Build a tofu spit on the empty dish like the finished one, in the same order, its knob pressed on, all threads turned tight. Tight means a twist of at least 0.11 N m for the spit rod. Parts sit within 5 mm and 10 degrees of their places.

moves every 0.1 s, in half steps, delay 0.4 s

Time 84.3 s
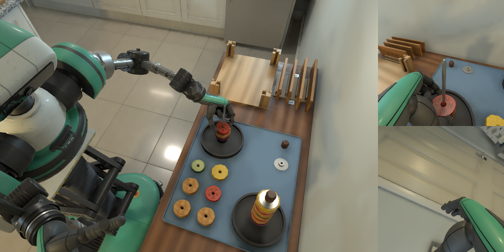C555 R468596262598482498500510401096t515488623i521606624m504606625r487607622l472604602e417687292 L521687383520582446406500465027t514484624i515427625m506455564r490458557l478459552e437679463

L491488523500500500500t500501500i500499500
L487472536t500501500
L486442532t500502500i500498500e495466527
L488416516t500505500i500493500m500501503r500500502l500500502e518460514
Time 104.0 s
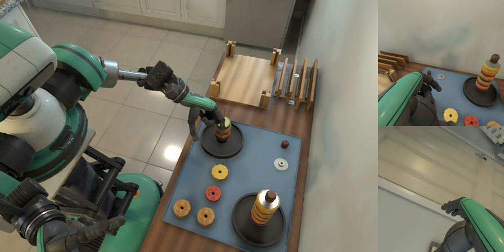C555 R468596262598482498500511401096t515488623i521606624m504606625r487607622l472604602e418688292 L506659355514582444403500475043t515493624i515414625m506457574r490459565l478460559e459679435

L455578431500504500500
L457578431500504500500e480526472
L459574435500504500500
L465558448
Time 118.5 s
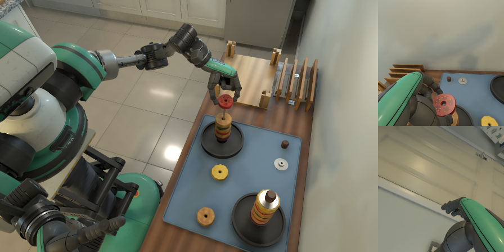C555 R468596262598482498500511401096t515488623i521606624m504606625r487607622l472604602e417688292 L521650383507591458401500483028t515483624i515424625m506455565r490458557l478459552e458664452

L498560500
L500576500
L500570500
L500548500
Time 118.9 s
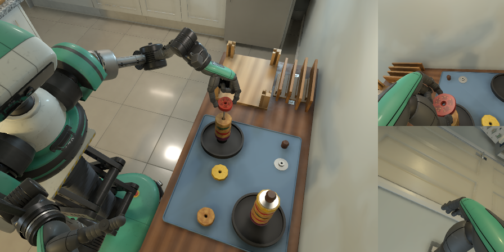C555 R468596262598482498500511401096t515488623i521606624m504606625r487607622l472604602e418688292 L521654383507591458401500483028t515483624i515424625m506455565r490458557l478459552e456666454

L498524500
hold
L500500500
hold
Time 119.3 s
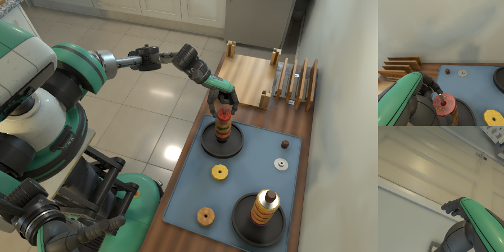C555 R468596262598482498500510401096t515488623i521606624m504606625r487607622l472604602e418688292 L521668383508591458401500483027t516483624i515424625m506455565r490458557l478459552e450671458

hold
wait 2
L500502498
hold
hold
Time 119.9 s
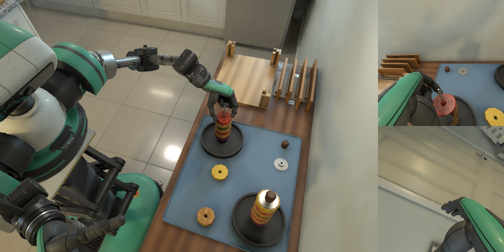C555 R468596262598482498500510401096t515488623i521606624m504606625r487607622l472604602e417688292 L521671383508591458402500483027t516482624i515424625m506455565r490458557l478459552e448672459

hold
L499500504t500497500i500503500
L497498510t500501500i500500501
L495492521i500499500
L494478531498500500500t500502500i500499500
L491452523496500501500t500502500i500498499
L487432506494500501500t500506500i500494500m500501503r500500502l500500502
L488428467494500499500t499509500i500491500m500501505r500501504l501502503
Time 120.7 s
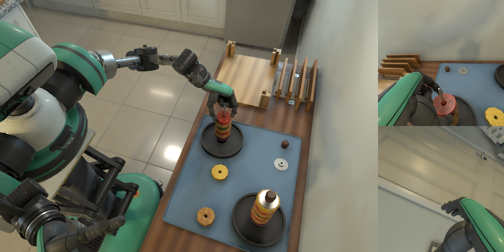C555 R468596262598482498500511401096t515488623i521606624m504606625r487607622l472604602e417688292 L520671384508591458401500483028t516483624i515424626m506455565r490458557l478459552e448672459

L489436431492500499500m500500506l501502503
L484460407490500497500m500500506r500500504l500500502
L479484400490500497500l500500502
L475508400492500499500r500500502
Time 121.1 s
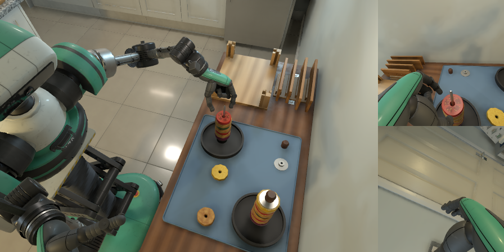C555 R468596263598482498500510401096t515488623i521606624m504606625r487607622l472604602e418688292 L518663388507590456402500483032t516486624i515421625m506456566r490458558l478459553e448669461

L475524402494500499500m500500501r500500502l500500502
L475538402494500499500e515522448
L476546406494500499500r500500501l500500502
L476552410494500499500r500501501
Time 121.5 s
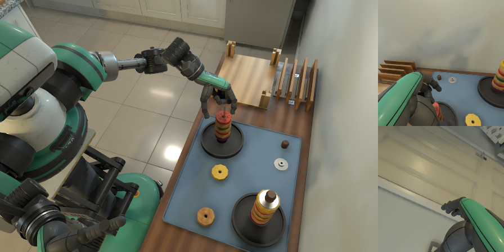C555 R468596262598482498500511401096t515488623i521606624m504606625r487607622l472604602e418688292 L515654371509586450402500483043t515493624i515414625m506456573r490458563l478460556e458669449

L479560414496500499500
L481566418496500499500r500501501l501501501
L482570422
L482574424
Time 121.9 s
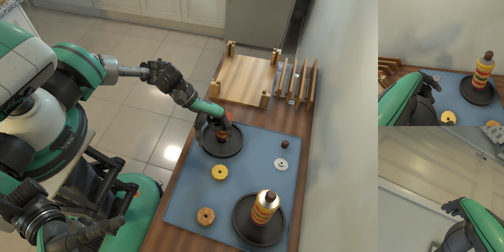C555 R468596262598482498500511401096t515488623i521606624m504606625r487607622l472604602e417687292 L510661350509584447402500483043t515493624i515414625m506456574r490458565l478460559e462673437

L484574425498500500500e489526459
L484574425e489524459
L485570429498500498500
L487556445
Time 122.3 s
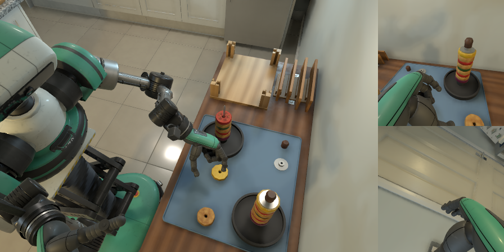C555 R468596262598482498500511401096t515488623i521606624m504606625r487607622l472604602e417687292 L507674332510583445402500482043t515493624i515414625m506456574r490460566l479461560e461680426

L491538463
L496518482
hold
L500498500
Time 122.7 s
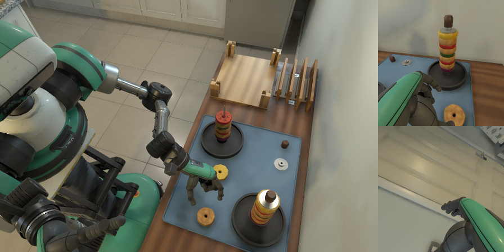C555 R468596262598482498500511401096t515488623i521606624m504606625r487607622l472604602e417688292 L503690317510582444402500483043t515493624i515414625m506456574r490460566l479461560e459685416

hold
L500502500
L500520500
L500540500
L500548502
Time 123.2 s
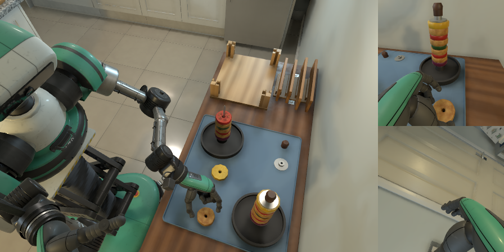C555 R468596262598482498500510401096t515488623i521606624m504606625r487607622l472604602e417687292 L502695311510582444402500482043t515493624i515414625m506456574r490460566l479461560e458687413

L500542502
L500524500
hold
hold
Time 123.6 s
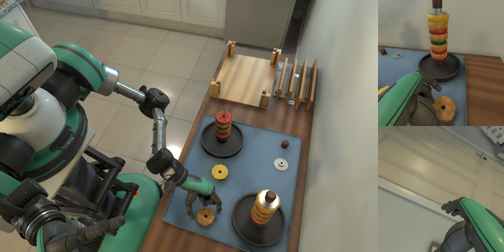C555 R468596262598482498500511401096t515488623i521606624m504606625r487607622l472604602e417688292 L502701311510582444402500483043t515493624i515414625m506456574r490460566l479461560e456689414

hold
hold
hold
L500498500
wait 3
Lt500494500i500506500
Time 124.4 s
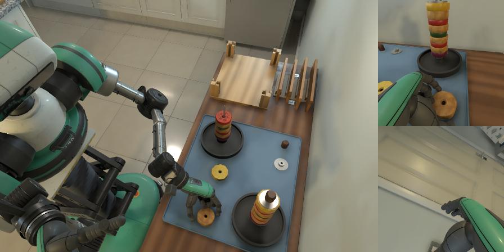C555 R468596262598482498500510401096t515488623i521606624m504606625r487607622l472604602e417688292 L503705311510582444402500482043t515493624i515414625m506456574r490460566l479461560e455690415

hold
Lt500494500i500505500
Lt500496500i500505500
Lt500500501i500501500
Lt500496500i500505500m500500499r500500499l500499499
Lt500493500i500507500m500500497r500500497l501500497
Ll501500497
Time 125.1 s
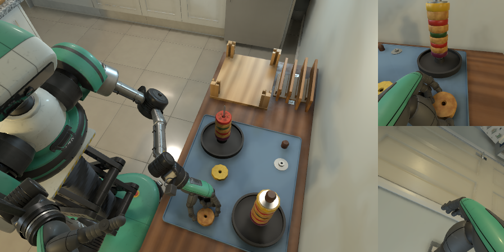C555 R468596262598482498500510401096t515488623i521606624m504606625r487607622l472604602e417688292 L503705311510582444402500482035t515488624i515419625m506456574r490460566l479461560e455690415

L501486504t500492499i500508499m500500497r500500497l501500497e509492505
L501462508t500492499m500500497r500500497l501500497e515484506
L506440528t500492499i501508499m500500497
L511430555m500500497r500500497l500500498
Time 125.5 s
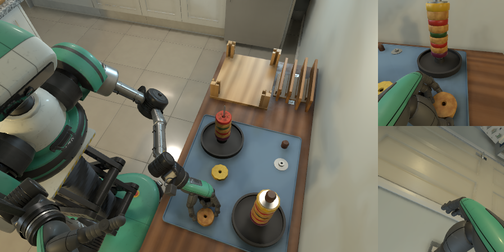C555 R468596262598482498500510401096t515488623i521606624m504606625r487607622l472604602e417688292 L503705311510582444402500482034t515487624i515421625m506456573r490460565l479461559e455690415

L516428579
L519426586m500500497r500499498l500499498
L521422584e512466561
L520416578
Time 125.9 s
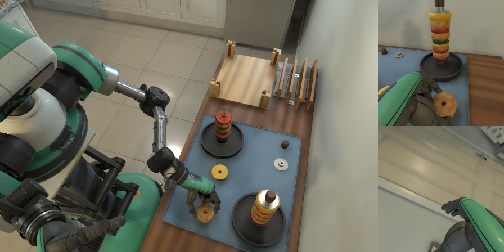C555 R468596262598482498500511401096t515488623i521606624m504606625r487607622l472604602e417687292 L503698314510582444402500482032t515486624i515422625m506456569r490460561l479461555e457688416

L518412576m500499499r500499499l500499499
L518412576
L520414578
L523418580
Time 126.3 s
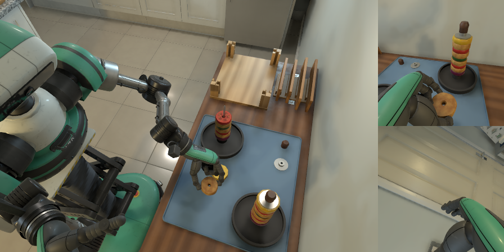C555 R468596262598482498500510401096t515488623i521606624m504606625r487607622l472604602e417688292 L507683331510582444402500482031t515485624i515423625m506456565r490459558l479460553e459683428

L523428586
L526438593t501492499i501507499r499499500e489466558
L529454601
L532468607
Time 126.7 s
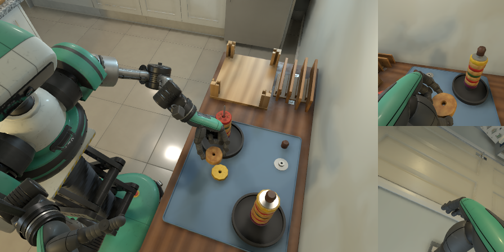C555 R468596262598482498500510401096t515488623i521606624m504606625r487607622l472604602e417688292 L511664347510582444402500482031t515485624i515423625m506455564r490458558l478459552e461675437

L529482597
L522496576
L512502547
L505502520
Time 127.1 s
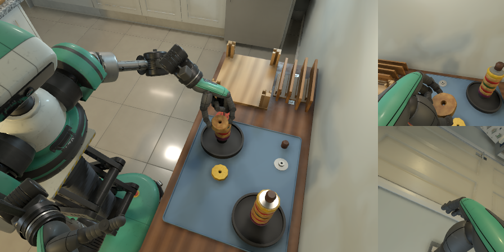C555 R468596262598482498500510401096t515488623i521606624m504606625r487607622l472604602e418688292 L516651367510582444402500483030t515485624i516424625m506455564r490458558l478459552e459668449

L501500504
hold
hold
hold
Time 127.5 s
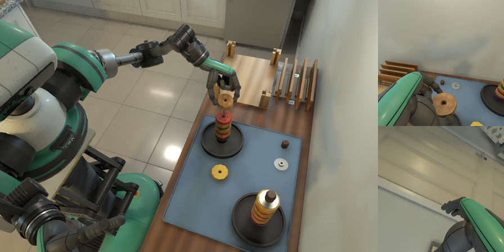C555 R468596262598482498500510401096t515488623i521606624m504606625r487607622l472604602e418688292 L521650383510582443401500483029t515484624i516424625m506455564r490458558l478459552e452666459

hold
L500502500
hold
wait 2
L498510498
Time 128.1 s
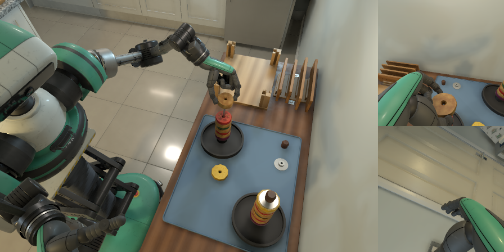C555 R468596262598482498500510401096t515488623i521606624m504606625r487607622l472604602e418688292 L521650384510582444402500483029t515484624i516424625m506455564r490458558l478459552e452666459

L498520498
L498528498
L500532500
L500550500
L500564500
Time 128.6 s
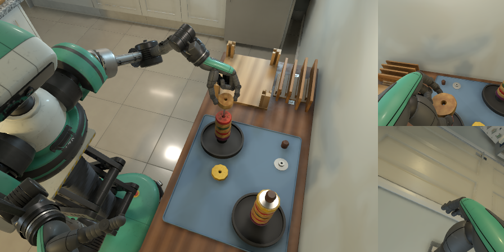C555 R468596262598482498500510401096t515488623i521606624m504606625r487607622l472604602e418688292 L521651384510582444402500483029t515484624i516424625m506455564r490458558l478459552e451667459

L498558500
L498540500
L500520500498500500500
hold
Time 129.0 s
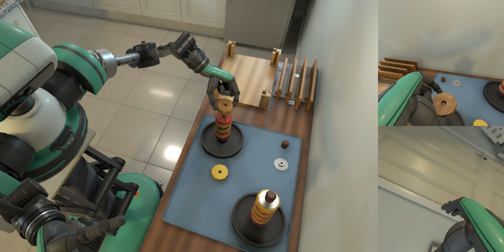C555 R468596262598482498500510401096t515488623i521606624m504606625r487607622l472604602e418688292 L521659383510582444402500483029t515484624i516424625m506455564r490458558l478459552e448669461

hold
hold
L499500504t500496500i500503500
L497496510t500501500i500500501
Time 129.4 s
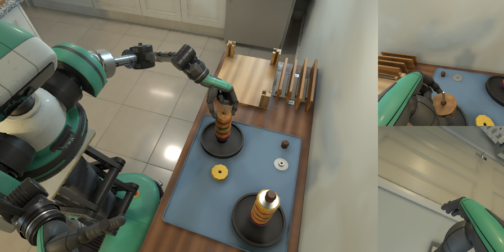C555 R468596262598482498500510401096t515488623i521606624m504606625r487607622l472604602e418688292 L521668383510582443402500483029t515484624i516424625m506455564r490458558l478459552e443673463

L495486525i500499500
L493474535502498502500t500502500i500499500
L488450514504492501500t500502500i500498499
L483434478506482503500t500506500i500493500m500501503r500500502l500500502
L484434436509474505500t500508500i500490500m500500506r500500503e584478435
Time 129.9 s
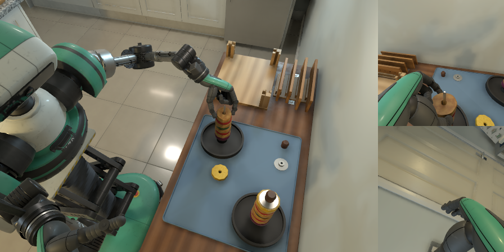C555 R468596262598482498500511401096t515488623i521606624m504606625r487607622l472604602e418688292 L521668384510582443402500483030t516484624i516423625m506455564r490458558l478459552e443672463

L482452408509470505500m500501507r500500504l500502505e597488396
L477492398510468503500m500500506r500502505l500501503
L471532405510468503500l500500503
L472566421508474503500m500500502r500501503l501500502
